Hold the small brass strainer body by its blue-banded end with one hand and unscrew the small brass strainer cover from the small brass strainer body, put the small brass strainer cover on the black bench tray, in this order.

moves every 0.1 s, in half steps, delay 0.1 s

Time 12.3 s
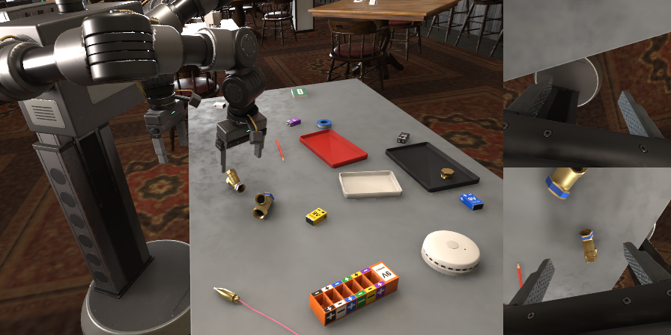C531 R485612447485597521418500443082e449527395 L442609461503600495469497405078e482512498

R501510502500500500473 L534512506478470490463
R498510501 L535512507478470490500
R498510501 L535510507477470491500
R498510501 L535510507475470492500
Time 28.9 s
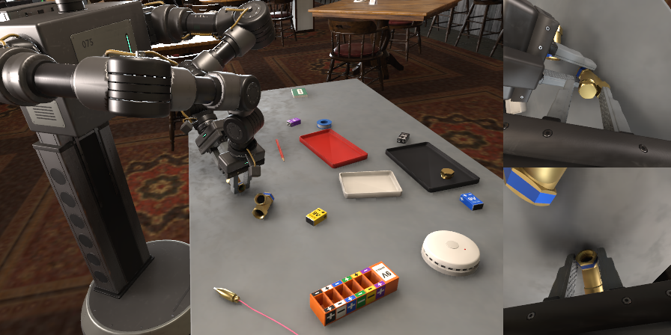C531 R482635452485596522417500444028e452543397 L477625460541570442446570547036e500542516

L500500500549586431500
L500500500550588429500
L498500501550588429500
L498498501549586428500
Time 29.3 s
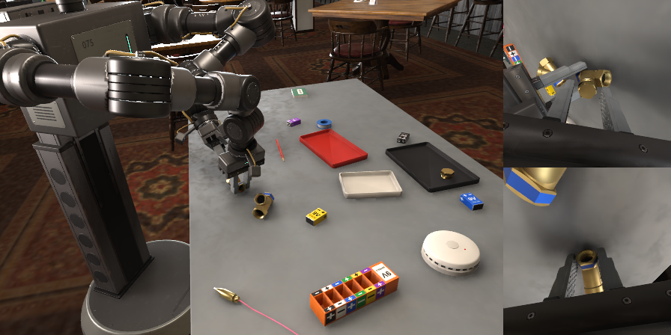C531 R482635452485596522417500444028e451543397 L477625460540571442525553581036e500540517

L498500501549586428500
L499500498550586429500e496490493
L500500500550586429500
L500498500550588429500
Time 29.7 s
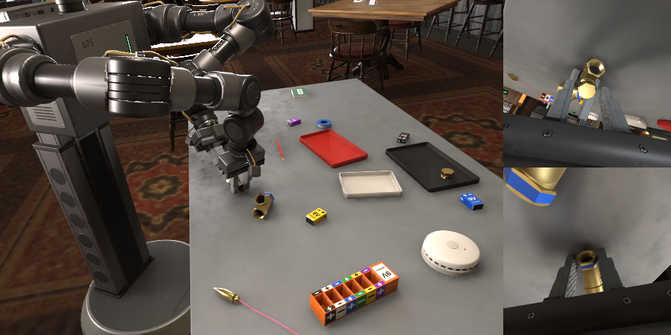C531 R482635452485596522417500444028e451543397 L477625460541571442577508564036e500539515

L500500500549586431500e499486498
L500500500549586431500
L500500500550586429500
L498500501550586429500
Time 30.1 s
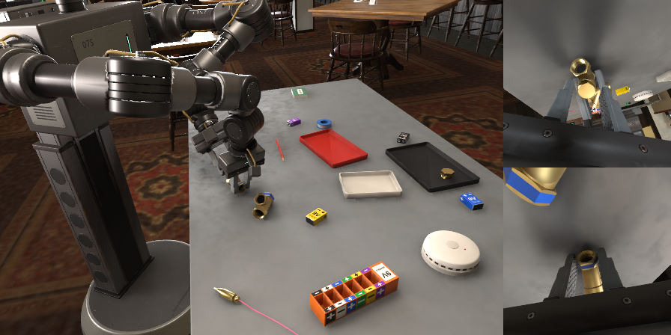C531 R482635452485596522417500444028e451543397 L477625460540571442589455506036e499537515

L500500500550586429500
L500500500542574441500
L500498500531552459500
L500498500516526479500
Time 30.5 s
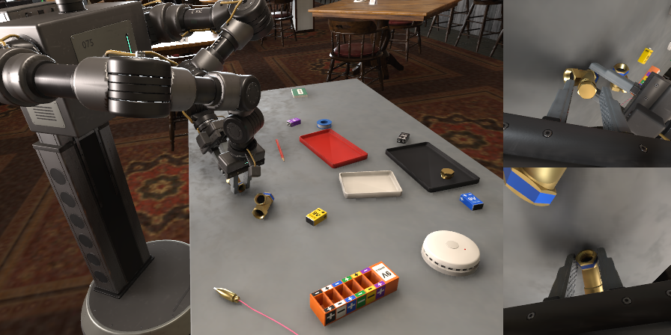C531 R482635452485596522417500444028e451543397 L477625460540571442547430447036e498535514

L498500501508510491500
hold
L500500500500500500500
L500500500498500501464
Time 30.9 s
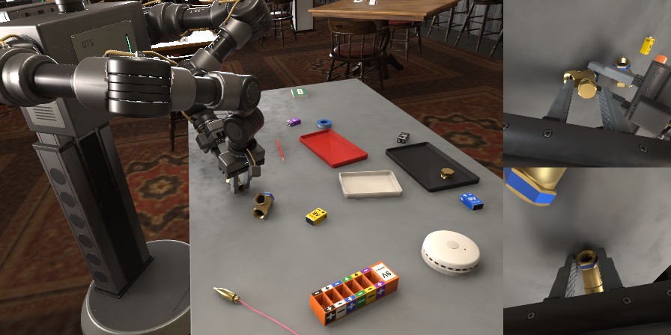C531 R482635452485596522417500444028e451543397 L477625460540572443542430442036e497534512

hold
L500500500500500500500
hold
hold
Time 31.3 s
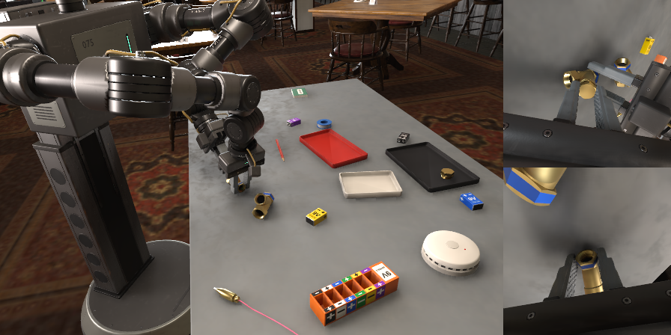C531 R482635452485596522417500444028e451543397 L477625460540571443542430442021e498534513

hold
L500500500489482515500
L500498500471450540500e502500499
L500498500456424560500
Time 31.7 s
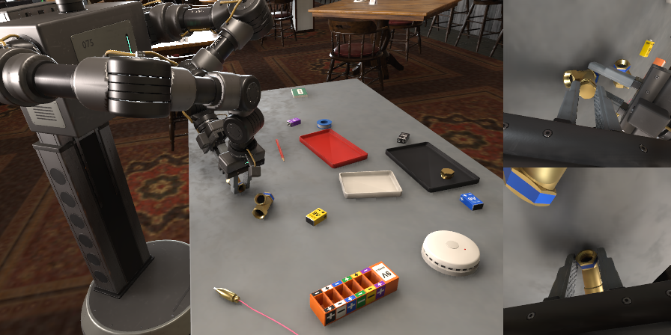C531 R482635452485596522417500444028e451543397 L477625460540571443550430449021e498535513

L500498500450414568500
L500500500448410572500
L500498500448410572500
L501498502448410572500e501504502
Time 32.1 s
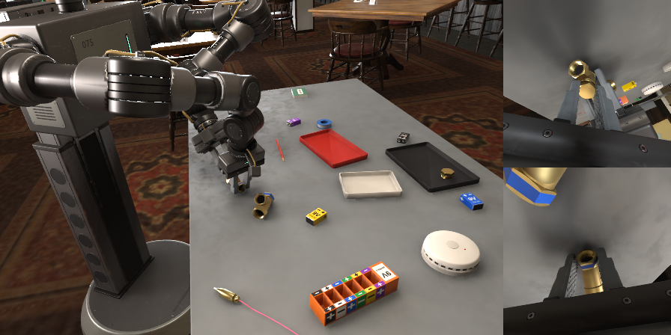C531 R482635452485596522417500444028e451543397 L477625460540571442590458510021e499536514

L500498500448410572500
L500498500448410572500
L500498500450410571500
L501498502450410571500
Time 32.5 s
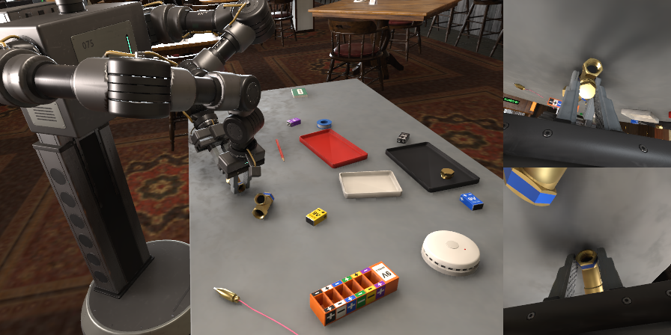C531 R482635452485596523417501444028e451543397 L476625460540571442573514567021e500538516

L501500502450410571500
L500500500448410572500
L501500502448410572500
L501498502448410572500e498498494
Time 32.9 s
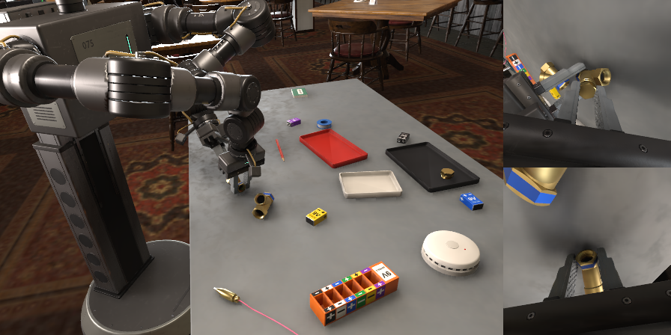C531 R482635452485596522417500444028e451543397 L476625460540570442499564577021e500541516

L501498502451410572500
L500498500451410572500
L500500500450410571500
L501500502448410572500
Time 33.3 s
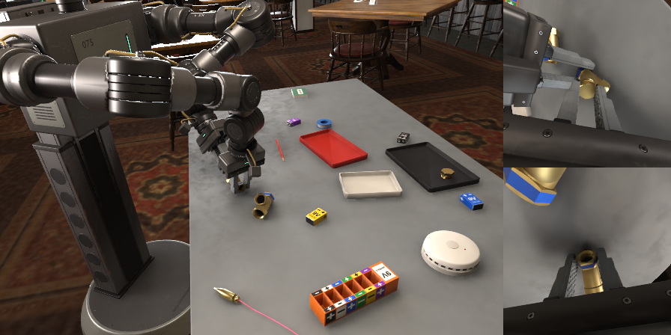C531 R482635452485596523417500444028e452543397 L476625460541571442438568539021e500541516

L501500502448410572500
L501500502459428557500e500500497
L500500503477460532500
R500500500500500500500
